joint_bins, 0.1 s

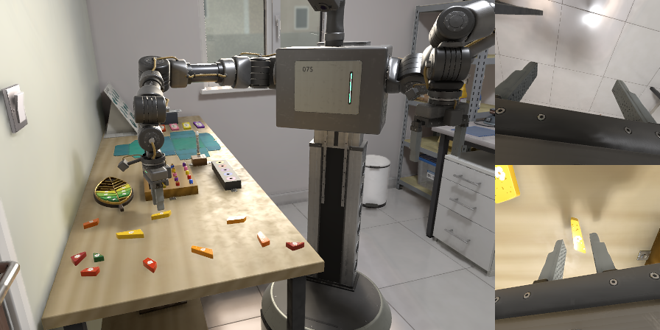R joints 96 46 -114 89 -71 5 -11, 540 -399 48, -1 -1 -100, -59 -81 1, 36. L joints 140 49 -129 136 -69 23 -149, 385 331 237, 0 0 -100, -66 75 0, 110. Torso joints 704. Base. Camera 1340 286 515, -85 -41 -33, -42 91 -3

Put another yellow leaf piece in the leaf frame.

127 127 128 127 128 128 128 83 128 128 128 127 128 128 127 255 128 128 128 128
